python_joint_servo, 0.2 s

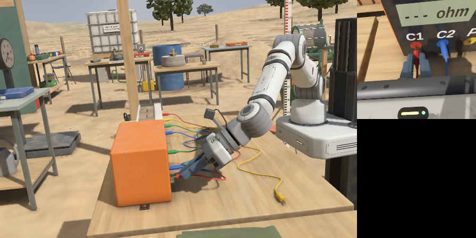R joints -46 57 61 -69 46 -82, 732 475 59, 82 -11 -56, -13 -99 1, 12. Torso joints 370. Camera 898 1251 431, -19 -94 -27, -97 22 -8
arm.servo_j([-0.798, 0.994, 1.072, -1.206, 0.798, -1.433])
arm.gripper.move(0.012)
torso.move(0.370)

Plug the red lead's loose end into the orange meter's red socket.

arm.servo_j([-0.785, 1.014, 1.033, -1.191, 0.794, -1.464])
arm.gripper.move(0.000)
